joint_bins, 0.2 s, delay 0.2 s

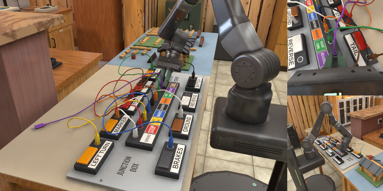R joints 35 43 98 43 62 -139, 405 -137 54, 16 62 -77, 97 -26 0, 13. Torso joints 369. Base. Camera 181 868 532, 26 -85 -46, -95 -30 0

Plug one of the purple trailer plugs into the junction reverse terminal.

128 128 128 128 128 128 66 128 128 128 128
